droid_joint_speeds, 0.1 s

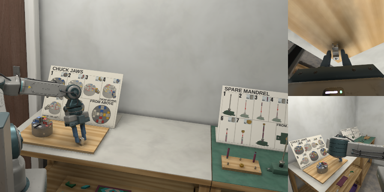R joints -21 80 -79 97 62 73 76, 498 -257 43, -27 -18 -95, 58 -81 -1, 30. Torso joints 549. Camera -964 -232 799, 92 -20 -34, -18 -98 7

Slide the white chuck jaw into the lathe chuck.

[0.00, 0.00, 0.01, 0.01, 0.00, -0.02, -0.04, 1.00, 0.000]
